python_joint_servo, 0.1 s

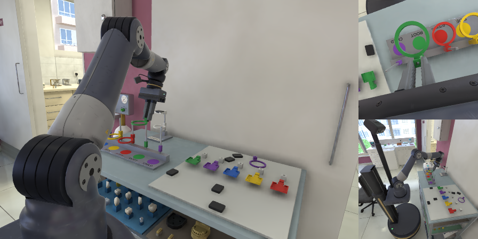R joints -22 50 47 7 100 22, 536 221 173, -32 0 -95, -1 100 0, 13. Torso joints 492. Base. Camera -121 -366 383, 81 53 -24, 55 -83 4
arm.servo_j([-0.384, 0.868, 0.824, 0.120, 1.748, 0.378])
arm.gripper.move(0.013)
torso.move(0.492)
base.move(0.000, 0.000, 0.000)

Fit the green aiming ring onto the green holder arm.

arm.servo_j([-0.388, 0.869, 0.838, 0.122, 1.732, 0.380])
arm.gripper.move(0.000)
